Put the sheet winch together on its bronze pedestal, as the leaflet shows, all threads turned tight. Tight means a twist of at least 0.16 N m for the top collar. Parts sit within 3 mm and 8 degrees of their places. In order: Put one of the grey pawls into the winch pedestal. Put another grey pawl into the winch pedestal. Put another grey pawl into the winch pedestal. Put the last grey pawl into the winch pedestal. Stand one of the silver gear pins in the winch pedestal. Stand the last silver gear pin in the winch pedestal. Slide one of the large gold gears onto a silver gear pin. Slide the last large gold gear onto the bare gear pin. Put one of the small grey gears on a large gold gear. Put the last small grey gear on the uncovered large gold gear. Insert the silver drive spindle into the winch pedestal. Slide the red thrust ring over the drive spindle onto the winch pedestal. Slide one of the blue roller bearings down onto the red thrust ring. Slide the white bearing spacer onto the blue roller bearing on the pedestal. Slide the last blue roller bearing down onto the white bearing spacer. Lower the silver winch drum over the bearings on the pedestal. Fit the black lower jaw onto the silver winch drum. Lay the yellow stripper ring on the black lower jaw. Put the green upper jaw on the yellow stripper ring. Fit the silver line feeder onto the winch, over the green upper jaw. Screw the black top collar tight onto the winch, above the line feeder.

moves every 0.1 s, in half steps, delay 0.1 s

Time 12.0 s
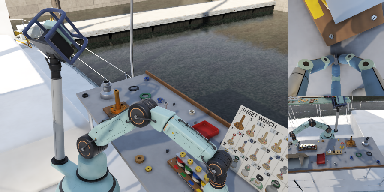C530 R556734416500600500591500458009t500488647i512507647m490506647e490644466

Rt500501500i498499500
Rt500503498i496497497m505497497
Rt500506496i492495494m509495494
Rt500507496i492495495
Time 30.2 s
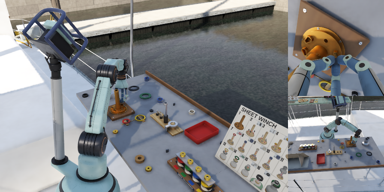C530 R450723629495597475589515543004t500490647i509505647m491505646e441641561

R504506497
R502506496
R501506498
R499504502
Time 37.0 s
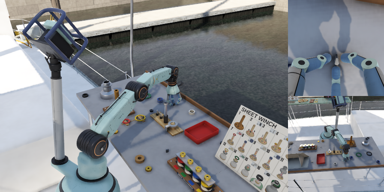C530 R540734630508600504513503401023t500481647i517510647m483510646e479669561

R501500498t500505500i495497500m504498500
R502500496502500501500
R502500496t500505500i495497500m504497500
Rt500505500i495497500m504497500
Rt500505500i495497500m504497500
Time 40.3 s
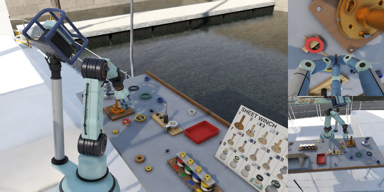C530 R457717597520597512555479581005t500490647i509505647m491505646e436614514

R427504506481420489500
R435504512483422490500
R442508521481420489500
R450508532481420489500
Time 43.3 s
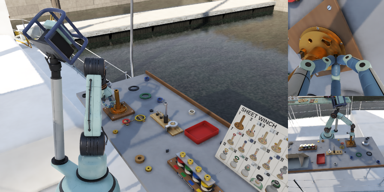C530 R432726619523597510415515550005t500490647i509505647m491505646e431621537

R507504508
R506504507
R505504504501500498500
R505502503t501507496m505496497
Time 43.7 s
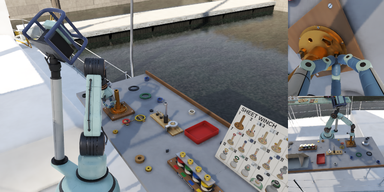C530 R432726619523597510415515550005t500490647i510505647m492505646e431622538

hold
Rt501505497i492495496m503497498
Rt500501500i497498499m501499500
Rt500498501i501500500m499500500
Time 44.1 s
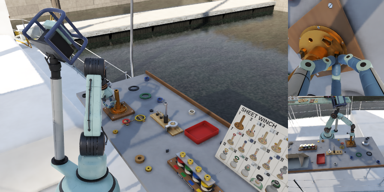C530 R432726619523597510415515550005t500490646i511506648m492505646e431622538

Rt500496501i503501500m497501500
Rt500495500i504502500m495502500
Rt500495499i504502499m495503500
hold
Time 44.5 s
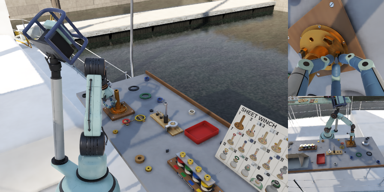C530 R433726620523597510415515550012t500487647i514508647m488507646e431622538

Rt500496500i502501499
Rt500496501i500500499
Rt500496502i499500500
Rt500496502
Rt500495502
hold
R500498500t500488502i505503500m494503500
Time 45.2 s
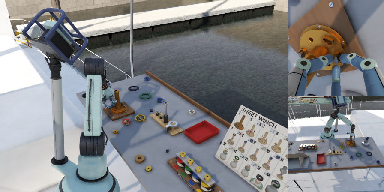C530 R433726620523597510415515550017t500485646i515509647m486508646e431622538

R492482498t500482501i508505500m491505500
R483468494t500481501
R483468483t500485501
R488476468499500502500t500496500i502501500
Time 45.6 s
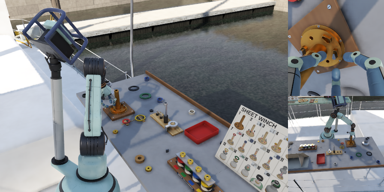C530 R430722619523597510415515551040t500467647i522513647m478513646e431621537

R507486443t500506500
R528494421499502502500t500508500
R548498407498506504500
R561500403497508505500
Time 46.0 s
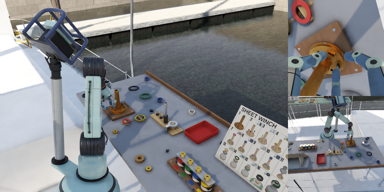C530 R433719605522597510415514551039t500471647i523514647m477513646e433616525

R567502403497508505500
R570500407497510505500
R573500410497510505500
R576500414496510505500
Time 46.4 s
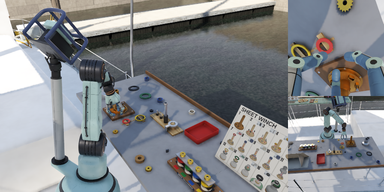C530 R448719584518598508418510557038t500473647i523514647m477513646e435612506

R580502414496512505500
R581502416496514505500
R583502417496514505500
R585502418497512505500
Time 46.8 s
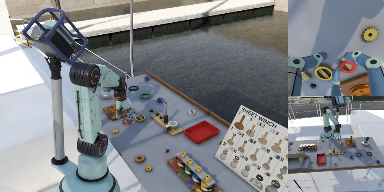C530 R465720565514599505423508564038t500473647i523514647m477513646e429611494

R582504419497512505500
R582506419496514505500
R584508420496516505500
R584510420497516505500
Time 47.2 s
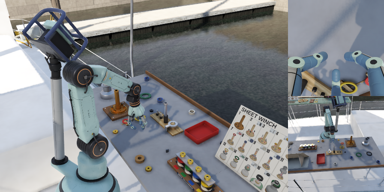C530 R483721546509600502430505571038t500473647i523514647m477513646e422611496

R585512416497516505500
R585514418497516505500
R585518418497518505500
R582520419498518504500
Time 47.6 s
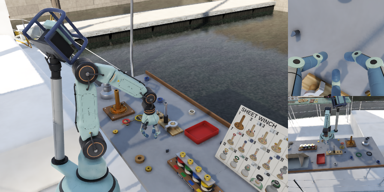C530 R500724528504600501439501579038t500473647i523514647m477513646e427611506

R577520425498516504500
R564516439496512503500
R548514454496510503500
R531510471499508502500
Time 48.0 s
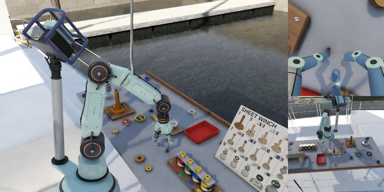C530 R515728513500600500448500585038t500473647i523514647m477513646e442614510

R516504485
R504502495
hold
hold
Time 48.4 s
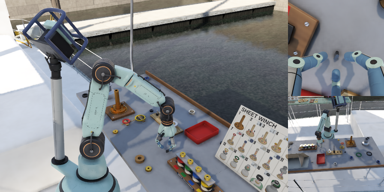C530 R518729510500600500450499587038t500473647i523514647m477513646e446615510

R500500500500516500500t500506500i496497500m504498500
R500500500500534500500
R500500500500550500500t500506500i496497500m504498500
R500502500500562500500t500501500i499499500m502499500
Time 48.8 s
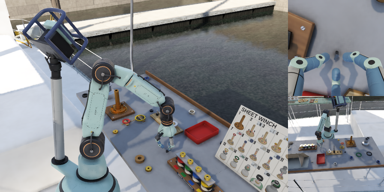C530 R518729510500600500466500594030t500478647i520511647m480512646e446615510

R498502499500568500500t500504498i495497498m504497498
R498502499500570500500t500501500i498499500m502498500
R500502500500570500500t500504499i496498499m503498499
R500502500500570500500t500506498i494497497m506497497
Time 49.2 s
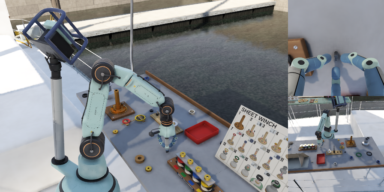C530 R517729510500600500511500599023t500481646i517509646m483510646e446615510

R500500500500570500500t500499501i500500501m500500501
R499500502502572501500t500497501
R499502502502572501500
R498502499500570500500
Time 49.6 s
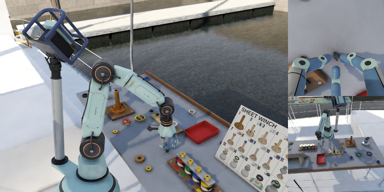C530 R517729510500600500566500575021t500481646i516509647m484509646e446615510

R498502499500570500500
R500500500500572500500
R500500500500572500500
R500502500502572501500
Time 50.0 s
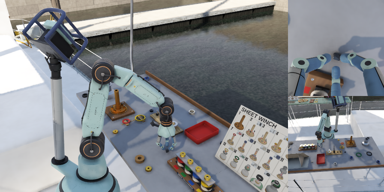C530 R517729510500600500595500531022t500481646i516509647m484509647e446615510

R498502499502570501500
R498502499500570500500
R500500500500570500500
R500500500500572500500
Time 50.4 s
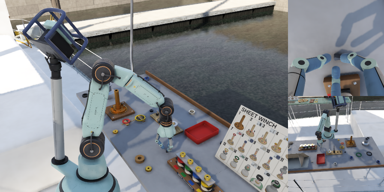C530 R517730510500600500599500484022t500481646i516509647m484509647e446615510

R500502500500572500500
R498502499500572500500
R498502499500570500500
R498502499500572500500
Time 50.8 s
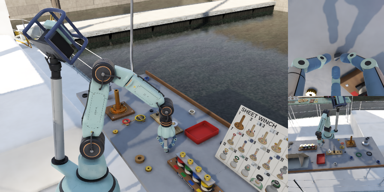C530 R517730510500600500571500430022t500481646i516509647m484509647e446615510

R499502502502570501500
R499500502502570501500
R498500499500570500500
R498502499500566500500
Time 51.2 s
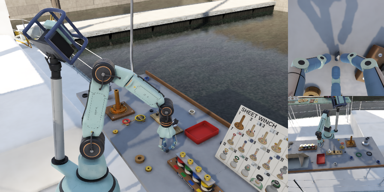C530 R517730510500600500532500405022t500481646i516509647m484509647e447615510

R500504500500556500500
R500506500500542500500
R500516500500526500500
R500522500500512500500
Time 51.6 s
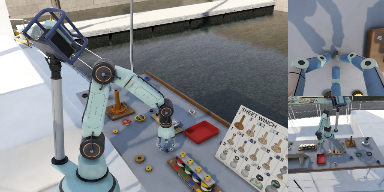C530 R516732510500600500488500401022t500481646i516509647m484509647e447615510

R500516500500504500500
hold
hold
hold
R503500499500498500500t500505500i495497500m505498500
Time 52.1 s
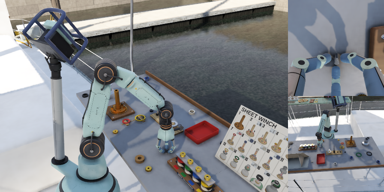C530 R516734510500600500484500401022t500481646i516509647m484509647e449616510

R504500497
R502500496500498500500t500505500i495497500m505497500
Rt500505500i494497499m505497499
Rt500505500i495497500m505497500
